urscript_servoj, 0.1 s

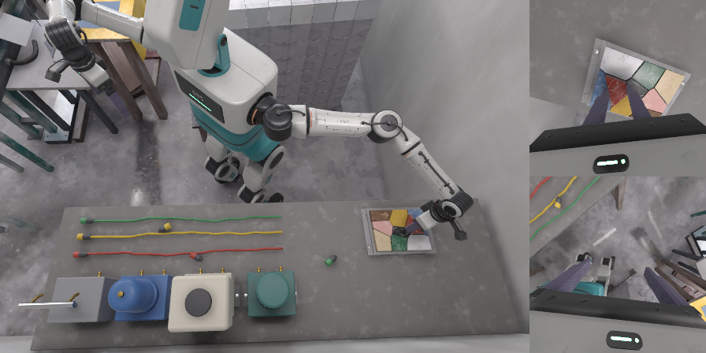R joints 125 53 -85 115 -55 109 -111, 330 -220 325, 0 0 -100, 0 -100 0, 128. L joints 85 131 -104 53 103 -78 -9, -106 781 52, 0 0 -100, 94 -33 0, 41. Torso joints 381. Camera 468 536 1120, -31 -25 -92, -66 75 2
servoj([2.1871, 0.9210, -1.4905, 2.0067, -0.9645, 1.9043, -1.9352]) # right
rq_move(0) # right
servoj([1.4854, 2.2883, -1.8075, 0.9290, 1.7964, -1.3681, -0.1575]) # left
rq_move(172) # left
set_torso([0.381])

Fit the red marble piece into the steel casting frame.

servoj([1.4957, 2.2863, -1.8187, 0.9264, 1.7934, -1.3613, -0.1583]) # left
rq_move(192) # left
